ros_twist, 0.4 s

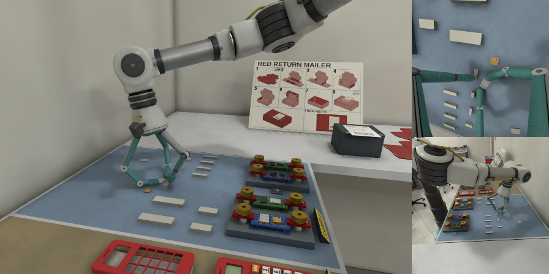R 524 -234 -17, -23 0 -97, 90 -37 -21, 26, tips 0 -20 167, 17 8 167, -17 9 167. Base. Camera 308 315 298, 21 -93 -30, -97 -22 2

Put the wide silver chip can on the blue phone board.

twist: {linear: {x: 0.004, y: 0.000, z: 0.006}, angular: {x: 0.00, y: 0.00, z: 0.00}}
gripper: {position: 0.011}
thumb: {thumb_x: 0.000, thumb_y: 0.000, thumb_z: 0.000}
index: {index_x: -0.002, index_y: -0.001, index_z: 0.000}
middle: {middle_x: 0.000, middle_y: 0.000, middle_z: 0.000}
cmd_vel: {linear: {x: 0.000, y: 0.000}, angular: {z: 0.000}}
